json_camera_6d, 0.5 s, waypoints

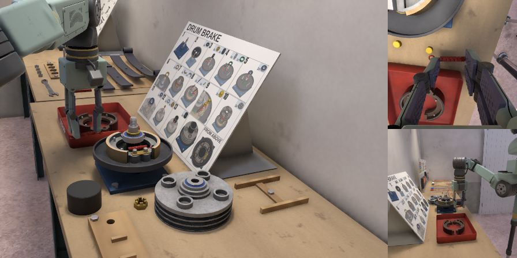R -235 -8 841, -7 92 39, -83 17 -53, 38. Base. Camera 410, 7 -92 -39
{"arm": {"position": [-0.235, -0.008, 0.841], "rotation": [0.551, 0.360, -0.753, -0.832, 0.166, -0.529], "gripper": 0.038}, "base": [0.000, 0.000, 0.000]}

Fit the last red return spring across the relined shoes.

{"arm": {"position": [-0.136, -0.064, 0.778], "rotation": [0.448, 0.377, -0.811, -0.892, 0.117, -0.437], "gripper": 0.035}, "base": [0.000, 0.000, 0.000]}
